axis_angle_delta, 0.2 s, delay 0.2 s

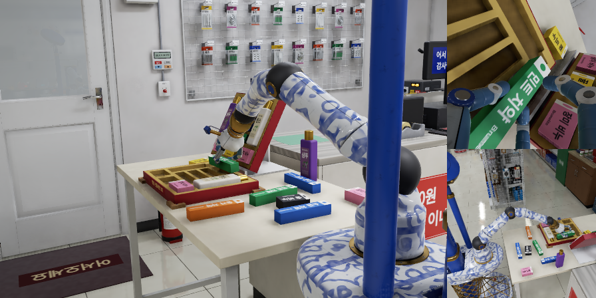R 817 20 90, 70 1 -71, 35 -87 34, 44, tips 0 -26 146, 34 20 147, -20 14 146. Base. Camera -565 686 436, 88 -43 -20, -44 -90 -3

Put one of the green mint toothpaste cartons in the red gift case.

position: -0.5 -0.5 -1.5; rotation: 0.52 0.65 -0.56 7.0; gripper: 2.9; thumb: 0.0 0.9 -0.3; index: 0.0 0.0 0.0; middle: 0.9 -1.1 -0.5
base: 0.0 0.0 0.0
